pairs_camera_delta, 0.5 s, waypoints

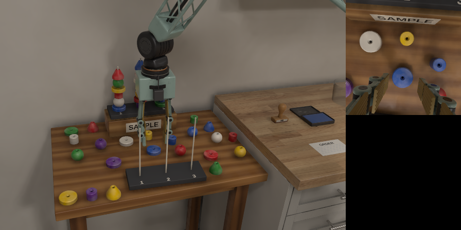R -64 78 1228, -3 88 47, 97 -9 23, 64. Base. Camera 720, 5 -88 -47

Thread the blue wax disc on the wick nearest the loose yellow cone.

position x=-4 y=+29 z=+18 rotation rx=+0.6 ry=-0.4 rz=+0.9 | base forward=+0 left=+0 turn_left=+0.0
